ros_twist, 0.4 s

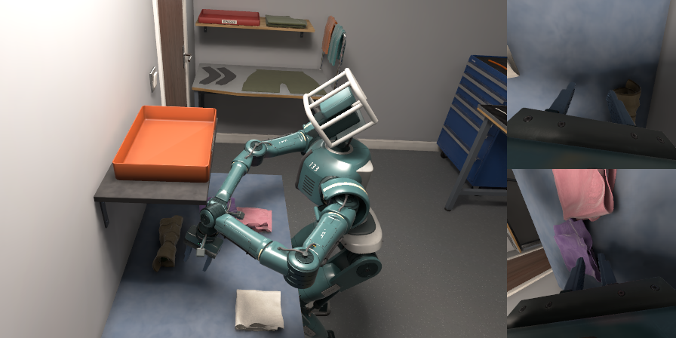R 458 37 49, 0 -65 -76, -9 76 -65, 25. L 514 315 99, 26 1 -97, 91 -35 24, 58. Base. Camera 397 1139 1028, -5 -83 -56, -100 2 6

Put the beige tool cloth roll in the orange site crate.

right_twist: {linear: {x: 0.008, y: -0.060, z: 0.072}, angular: {x: 0.55, y: -0.13, z: 0.07}}
right_gripper: {position: 0.033}
left_twist: {linear: {x: 0.000, y: 0.000, z: 0.000}, angular: {x: 0.00, y: 0.00, z: 0.00}}
left_gripper: {position: 0.058}
cmd_vel: {linear: {x: 0.000, y: 0.000}, angular: {z: 0.000}}
